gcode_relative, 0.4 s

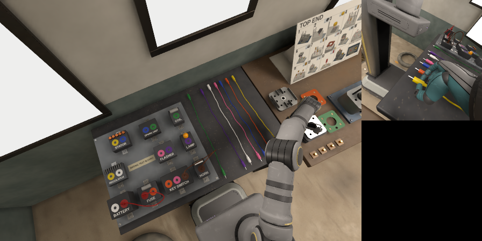R 290 -315 12, -36 2 -93, 5 100 0, 2, tips 15 28 90, 15 48 91, 5 36 55. Base. Camera 282 130 901, 35 -11 -93, -45 -89 -6

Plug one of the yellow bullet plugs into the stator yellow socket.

G91 G1 X0.3 Y2.7 Z103.1 A-1.6 B-16.9 C-3.3 S0.0
M100 (thumb) 0.9 0.8 -0.2
M100 (index) 0.8 -1.4 0.1
